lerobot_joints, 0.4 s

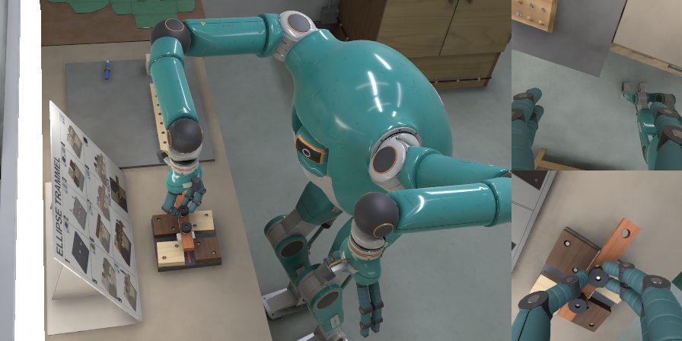R joints 125 37 -82 89 101 -86 -122, 493 28 69, 0 -1 -100, -94 -35 0, 15, tips 0 -17 145, 12 15 146, -12 17 147. L joints 68 132 -30 106 -53 95 -78, 353 463 238, 0 0 -100, 0 -100 0, 126, tips 0 75 145, 12 -74 147, -12 -74 147. Torso joints 376. Base. Camera 929 986 1339, -37 -57 -73, -89 46 9
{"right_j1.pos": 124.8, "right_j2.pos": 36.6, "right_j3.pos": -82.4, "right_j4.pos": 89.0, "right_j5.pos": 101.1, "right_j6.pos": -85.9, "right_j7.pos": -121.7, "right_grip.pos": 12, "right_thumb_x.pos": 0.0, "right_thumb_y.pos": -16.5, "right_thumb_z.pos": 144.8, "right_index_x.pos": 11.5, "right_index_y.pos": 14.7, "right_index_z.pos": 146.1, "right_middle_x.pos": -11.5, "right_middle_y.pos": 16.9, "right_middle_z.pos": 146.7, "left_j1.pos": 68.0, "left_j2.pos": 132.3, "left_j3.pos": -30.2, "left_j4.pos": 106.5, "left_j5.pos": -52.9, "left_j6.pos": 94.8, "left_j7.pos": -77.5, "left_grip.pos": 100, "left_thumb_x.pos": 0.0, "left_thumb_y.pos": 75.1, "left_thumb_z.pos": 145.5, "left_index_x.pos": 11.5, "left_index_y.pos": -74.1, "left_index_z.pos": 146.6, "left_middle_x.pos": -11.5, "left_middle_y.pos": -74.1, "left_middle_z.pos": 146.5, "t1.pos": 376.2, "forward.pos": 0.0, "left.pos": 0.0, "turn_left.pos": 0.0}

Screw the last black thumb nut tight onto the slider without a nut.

{"right_j1.pos": 125.2, "right_j2.pos": 36.7, "right_j3.pos": -83.8, "right_j4.pos": 88.8, "right_j5.pos": 102.0, "right_j6.pos": -84.7, "right_j7.pos": -92.4, "right_grip.pos": 0, "right_thumb_x.pos": 0.0, "right_thumb_y.pos": -0.7, "right_thumb_z.pos": 138.9, "right_index_x.pos": 11.5, "right_index_y.pos": 2.9, "right_index_z.pos": 142.3, "right_middle_x.pos": -11.5, "right_middle_y.pos": 2.0, "right_middle_z.pos": 141.8, "left_j1.pos": 67.8, "left_j2.pos": 132.1, "left_j3.pos": -30.5, "left_j4.pos": 106.8, "left_j5.pos": -53.1, "left_j6.pos": 94.5, "left_j7.pos": -77.4, "left_grip.pos": 100, "left_thumb_x.pos": 0.0, "left_thumb_y.pos": 75.1, "left_thumb_z.pos": 145.5, "left_index_x.pos": 11.5, "left_index_y.pos": -74.1, "left_index_z.pos": 146.5, "left_middle_x.pos": -11.5, "left_middle_y.pos": -74.1, "left_middle_z.pos": 146.5, "t1.pos": 378.7, "forward.pos": -0.1, "left.pos": -0.1, "turn_left.pos": 0.0}
